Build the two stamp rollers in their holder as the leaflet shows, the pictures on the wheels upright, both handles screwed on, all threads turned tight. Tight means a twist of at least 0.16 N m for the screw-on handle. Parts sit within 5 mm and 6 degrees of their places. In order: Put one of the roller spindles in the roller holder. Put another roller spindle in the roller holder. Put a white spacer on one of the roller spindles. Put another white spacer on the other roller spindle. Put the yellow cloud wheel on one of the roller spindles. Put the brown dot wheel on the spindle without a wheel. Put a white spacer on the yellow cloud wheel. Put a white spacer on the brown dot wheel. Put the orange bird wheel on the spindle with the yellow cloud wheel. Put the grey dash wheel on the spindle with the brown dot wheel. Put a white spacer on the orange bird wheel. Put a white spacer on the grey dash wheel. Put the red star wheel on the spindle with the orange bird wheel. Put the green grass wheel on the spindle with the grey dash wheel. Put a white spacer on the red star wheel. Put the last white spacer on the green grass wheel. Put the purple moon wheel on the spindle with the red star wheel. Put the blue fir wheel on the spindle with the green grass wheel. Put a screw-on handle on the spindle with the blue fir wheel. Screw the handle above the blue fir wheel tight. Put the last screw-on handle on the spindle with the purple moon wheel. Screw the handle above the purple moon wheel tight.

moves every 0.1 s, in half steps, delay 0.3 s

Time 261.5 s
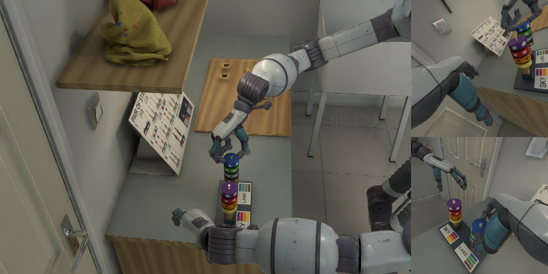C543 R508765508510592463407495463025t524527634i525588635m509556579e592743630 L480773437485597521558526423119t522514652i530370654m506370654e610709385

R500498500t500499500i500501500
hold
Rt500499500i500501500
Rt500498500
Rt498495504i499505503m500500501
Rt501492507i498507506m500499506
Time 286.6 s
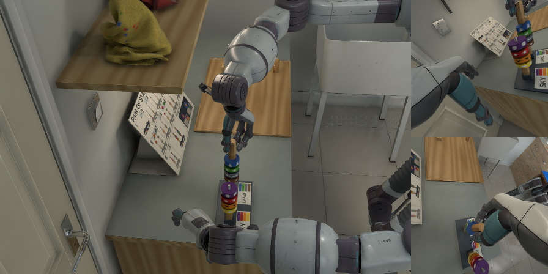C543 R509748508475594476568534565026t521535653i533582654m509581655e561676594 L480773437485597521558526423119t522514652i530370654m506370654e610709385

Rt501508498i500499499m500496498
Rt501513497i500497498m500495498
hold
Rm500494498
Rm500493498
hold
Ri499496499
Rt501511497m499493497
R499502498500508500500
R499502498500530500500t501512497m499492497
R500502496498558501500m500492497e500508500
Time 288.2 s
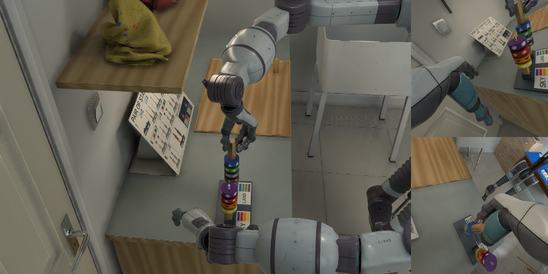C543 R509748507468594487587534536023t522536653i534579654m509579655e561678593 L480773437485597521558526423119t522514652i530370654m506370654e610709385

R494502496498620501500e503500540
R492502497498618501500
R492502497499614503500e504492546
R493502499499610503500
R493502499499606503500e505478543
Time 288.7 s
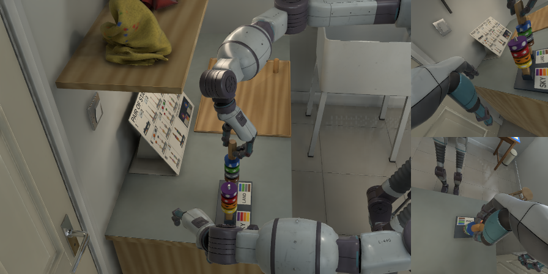C543 R509748507474594522575534443022t522536653i534579654m509580655e562680598 L480773437485597521558526423119t522514652i530370654m506370654e610709385

R492502501498602501500
R493502503500600500500e505468533
R493502505501600502500e505464528
R493502505501600502500e504460520
R494502507501600502500e505462513
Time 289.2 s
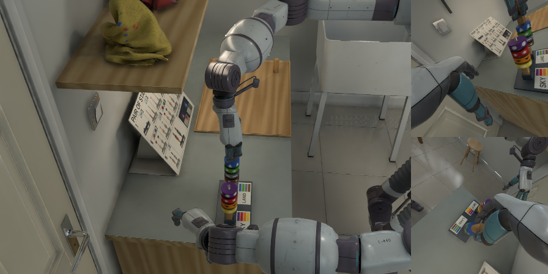C543 R509748506502594534496534406023t522536653i534579654m509580655e563676607 L480773437485597521558526423119t522514652i530370654m506370654e610709385

R495502509500600500500e503466507
R497502508502600499500e500504506
R499502507502602499500e499526503
R500502506502602499500
R499502509503606501500
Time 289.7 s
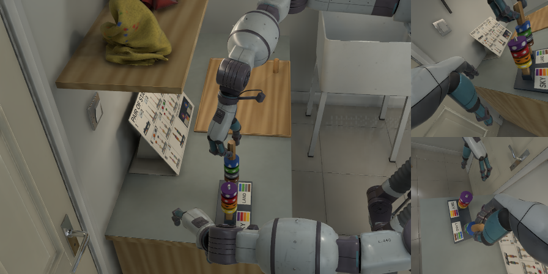C543 R508748507528594520425534443023t522536653i534579654m509580655e564667612 L480772437485597521558526423119t522514652i530370654m506370654e610709385

R504502509502610499500e496488474
R505502507502614499500e494490466
R505502507504616498500e494498459
R507502506503618497500e493508457
R509502505501618497500e493514457
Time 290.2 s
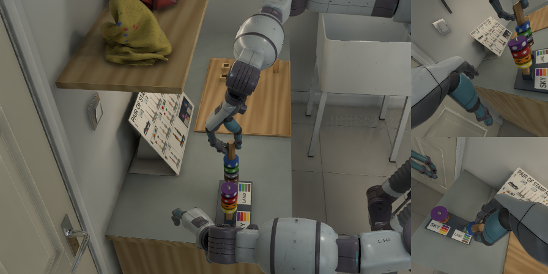C543 R508748507533594489409534525023t522536653i534579654m509580655e563670611 L480773437485597521558526423119t522514652i530370654m506370654e610709385

R508502503501610497500e495516461
R507502501501590497500
R506502500501562497500
R504502498502530499500
hold
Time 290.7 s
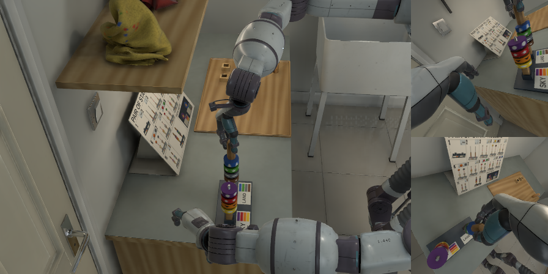C543 R508748508509594466474535590023t522536653i534579654m509580655e562671602 L480773437485597521558526423119t522514652i530370654m506370654e610709385

hold
R500502500499500498500t500512497i499496499m500493497
R500500500t500505499i500498500m500497499
Rt500499500i500501500m500501500
hold
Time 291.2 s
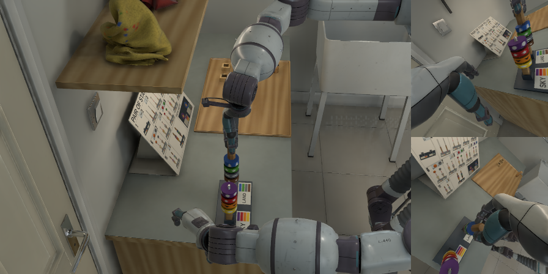C543 R509748508500594466500534594022t522536653i534579654m509580655e562673599 L480773437485597521558526423119t522514652i530370654m506370654e610709385

Rt500499500i500501500m500501500
Rt500499500i500501500m500502500
Rt501498500i500503500m500503500
Rt501494500i500507500m500506500
hold
Ri500503500
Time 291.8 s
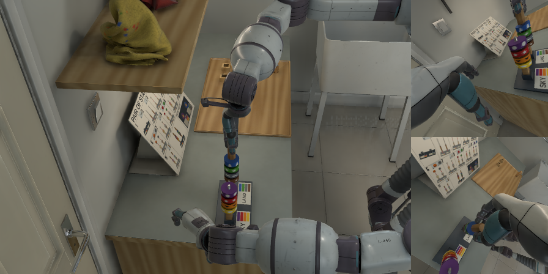C543 R509748508500594466500534594027t521534654i534581654m509581655e562673598 L480773437485597521558526423119t522514652i530370654m506370654e610709385

Rt500499499
hold
Rt500501500m500500499
R498500501500482500500
R496502500500458500500
R494500500498426501500e502484525
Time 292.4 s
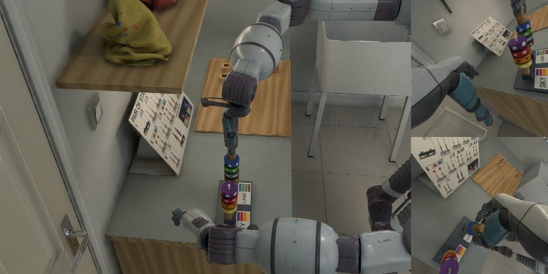C543 R509748508500594466500534594037t522529653i534587654m509587655e562673599 L480773437485597521558526423119t522514652i530370654m506370654e610709385

R493500499498398501500
R494498496498384501500e505480539
R495500493500380500500
R495498493498382501500e506492536
R496500491498384501500e506502536
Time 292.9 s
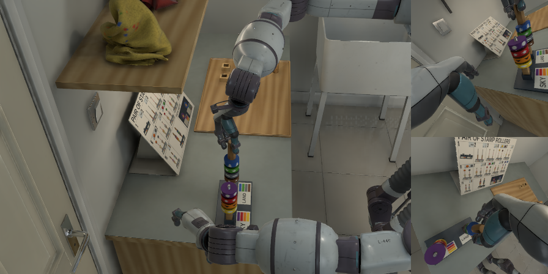C543 R508748508519594472449534579037t522529653i534587654m509587654e562671603 L480773437485597521558526423119t522514652i530370654m506370654e610709385

R497498493496388502500e505506533
R501500491496392500500e504514526
R501500493497396499500e504518520
R501500493498398501500
R505500491497400499500
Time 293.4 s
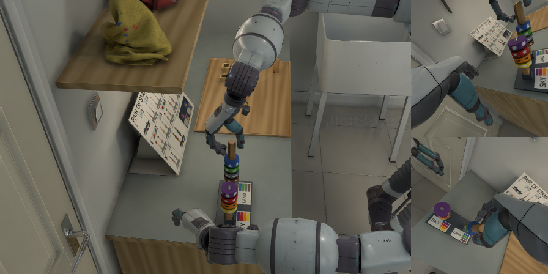C543 R508748507535594502406535497037t522529653i534587654m509587654e563670610 L480773437485597521558526423119t522514652i530370654m506370654e610709385

R506498493497400499500e500526500
R507500495497400499500e499524492
R507500495497400499500e496526486
R507500497499402498500e495530478
R507500497499400498500e495526472
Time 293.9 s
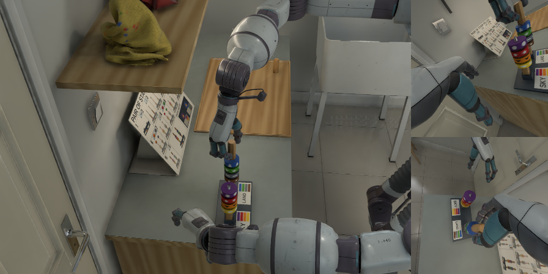C543 R508748507520594528444535425037t522529653i534587654m509587654e564675612 L480773437485597521558526423119t522514652i530370654m506370654e610709385

R506498500499396498500e496522465
R509498501499392498500
R510500502501390497500e495514457
R508502503502388499500e494504455
R506500504502384499500
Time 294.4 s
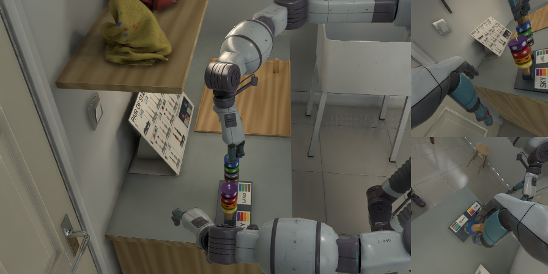C543 R509748507491594533524534409037t522530653i534587654m509587654e563681607 L480773437485597521558526423119t522514652i530370654m506370654e610709385

R505498507502382499500e498494458
R505500507502380499500e497488462
R501498508502382499500e497482471
R501500508504380500500e497484477
R498500510504384500500e496480486
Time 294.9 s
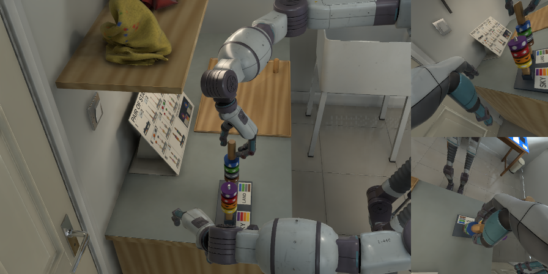C543 R509748507467594509590534472037t522530653i534587654m509587654e562683598 L480773437485597521558526423119t522514652i530370654m506370654e610709385

R496498506503402501500e500478494
R498500505502426499500
R499498503503458501500
hold
hold
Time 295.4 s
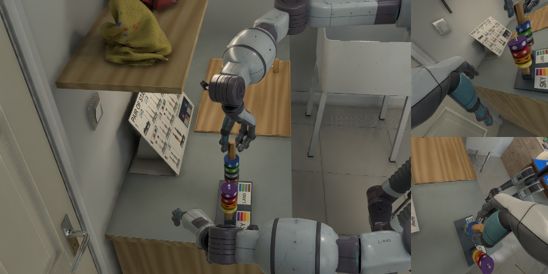C543 R509748508473594478574535558037t522530653i534587654m509587654e561679595 L480773437485597521558526423119t522514652i530370654m506370654e610709385

hold
Rt499502500m500499500
Rt499505500i500496500m500496500
Rt500505500
Rt500505500i500496500m500496500
Rt500505500i500496500m500496500
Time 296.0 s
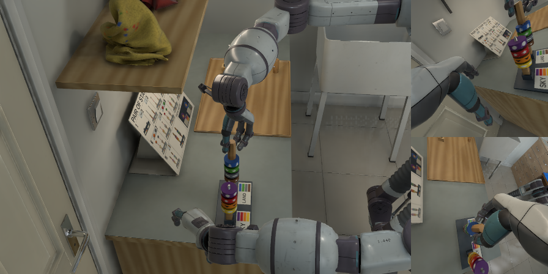C543 R509748508476594476566534566036t522530653i534587654m509587654e562678594 L480773437485597521558526423119t522514652i530370654m506370654e610709386

Rt500505500i500496500m500496500
Rt500500499i500496500m500496500
Rt500503499i499500500m500499500
Rt501509498i499498499m500497499
Rt501515497i499496499m500496498
Rt501516496i500494498m499494497
